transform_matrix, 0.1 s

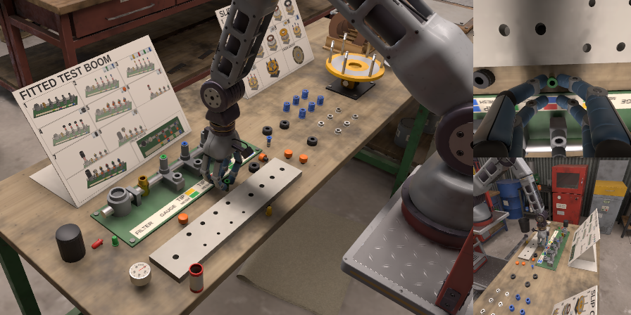R 730 53 828, -1 0 -100, 1 100 0, 10, tips 18 -13 147, 18 14 147, -18 13 146, -18 -14 146. Base. Camera 162 734 1576, 48 -63 -61, -78 -63 3
matrix: -1.000 0.008 -0.012 0.730 0.008 1.000 0.005 0.053 0.012 0.005 -1.000 0.828; gripper: 0.010; thumb: 0.018 -0.013 0.147; index: 0.018 0.014 0.147; middle: -0.018 0.013 0.146; ring: -0.018 -0.014 0.146
base: 0.000 0.000 0.000

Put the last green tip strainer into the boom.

matrix: -1.000 0.008 -0.011 0.731 0.008 1.000 0.005 0.053 0.011 0.005 -1.000 0.829; gripper: 0.000; thumb: 0.018 -0.008 0.144; index: 0.018 0.006 0.144; middle: -0.018 0.005 0.143; ring: -0.018 -0.006 0.143
